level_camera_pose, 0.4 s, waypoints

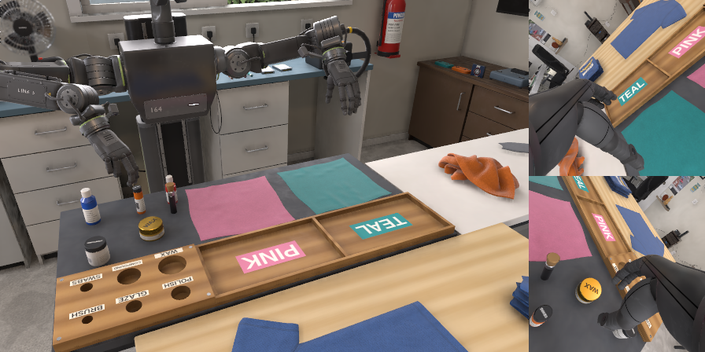R -338 466 830, 0 100 0, 80 -1 -59, 46, tips 13 10 105, 20 69 105, 5 69 105, -8 34 55, -17 33 50. L 194 371 1046, 0 100 0, -37 0 93, 81, tips 13 10 103, 18 -89 104, 3 -90 105, -11 -90 102, -24 -88 86. Base. Camera 618, 0 49 87, 100 1 0
R416617457500600500580499441046t500500500i500500500m500500500r500500500l500500500 L549593512500600500463500593081t500500500i500500500m500500500r500500500l500500500 B500500500

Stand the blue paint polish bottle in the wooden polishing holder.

R386624465500600500595500469047t500499500l500500501 L548593512
